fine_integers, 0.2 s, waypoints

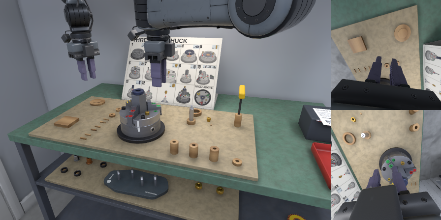R 292 31 179, 0 0 -100, -100 -2 0, 32. L 331 330 160, 0 0 -100, 92 -40 0, 24. Base. Camera -302 -206 382, 85 31 -43, 34 -94 -2
29230,3102,17900,-22392,21995,41,3162,33146,33045,15988,-26274,-17216,18,2373,0,0,0

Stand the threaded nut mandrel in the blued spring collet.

31825,-798,15700,-22386,22003,5,3161,33127,33048,15986,-26269,-17213,18,2374,-1,7,0
